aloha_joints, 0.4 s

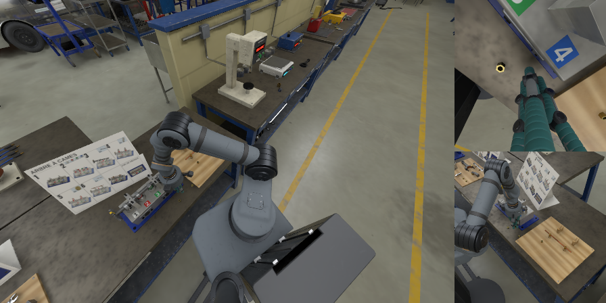R joints 44 -95 59 100 -6 24 -70, 415 190 26, 0 1 -100, 91 41 1, 12. Torso joints 839. Base. Camera 2 131 853, 49 -30 -81, -52 -85 0
[0.770, -1.658, 1.025, 1.740, -0.102, 0.425, -1.214, 0.09, 0.839, 0.000, 0.000, 0.000]

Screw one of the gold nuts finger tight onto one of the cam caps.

[0.624, -1.574, 0.850, 1.727, -0.164, 0.653, -1.477, 0.00, 0.839, 0.000, 0.000, 0.000]
